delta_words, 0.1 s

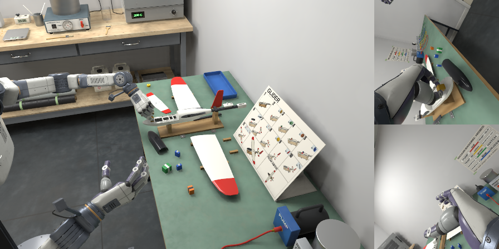R -176 614 605, 8 -16 98, 97 -20 -11, 88, tips 15 -5 125, 21 99 126, 4 98 126, -12 100 122, -28 99 105. L -177 893 1188, 55 83 13, -29 4 96, 4, tips 16 -33 124, 16 -59 125, 7 -45 62, -10 -43 56, -22 -42 51. Base. Camera 1000, 0 62 78, 100 1 0

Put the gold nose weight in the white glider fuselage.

R right 0 open 1t500499500i500500500m500500500r500500500l500500500 L left 1 down 3 near 1 tipaway 3 tipright 1 close 4t501489497i501510496m500500500r500500500l500500500
